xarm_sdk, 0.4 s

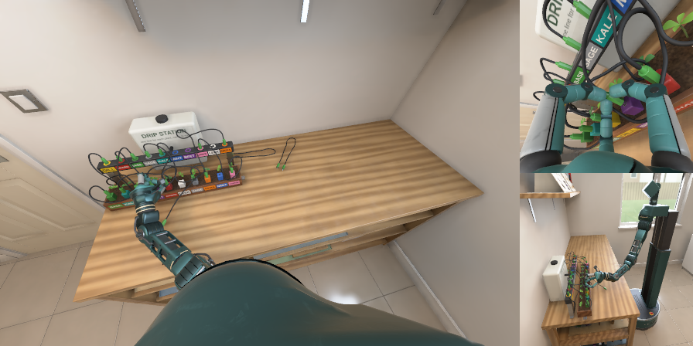R 655 331 117, 95 14 -27, -27 -7 -96, 8, tips 0 -10 135, 12 7 140, -11 7 140. Base. Camera 102 -21 709, 62 -15 -77, -24 -97 0
arm.set_servo_cartesian([654.8, 330.7, 117.4, -105.9, -1.5, -81.5])
arm.set_gripper_position(45)
arm.move_thumb(0.0, -9.5, 134.7)
arm.move_index(12.1, 7.0, 140.2)
arm.move_middle(-11.3, 6.5, 140.3)
base.move(0.0, 0.0, 0.0)

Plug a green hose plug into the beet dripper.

arm.set_servo_cartesian([646.5, 330.1, 91.4, -108.1, -2.1, -80.9])
arm.set_gripper_position(0)
arm.move_thumb(0.0, 0.3, 127.6)
arm.move_index(-9.9, -6.0, 119.9)
arm.move_middle(10.2, -6.0, 120.2)
base.move(-0.1, 0.0, 0.0)
